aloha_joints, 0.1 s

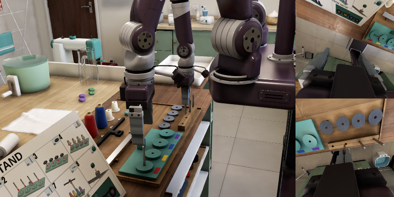R joints -4 26 52 109 0 -6 3, 295 -172 115, -1 0 -100, 1 -100 0, 7. L joints 51 11 22 123 1 25 -41, 244 411 283, 0 -1 -100, 18 -98 1, 94. Torso joints 906. Base. Camera -40 1059 650, 35 -86 -38, -93 -36 -4
[0.886, 0.192, 0.382, 2.142, 0.013, 0.430, -0.717, 1.00, -0.073, 0.451, 0.905, 1.898, 0.008, -0.108, 0.058, 0.07, 0.906, 0.000, 0.000, 0.000]

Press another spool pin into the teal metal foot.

[0.887, 0.193, 0.383, 2.141, 0.014, 0.430, -0.718, 1.00, -0.196, 0.450, 0.899, 1.875, -0.007, -0.078, 0.195, 0.00, 0.906, 0.000, 0.000, 0.000]
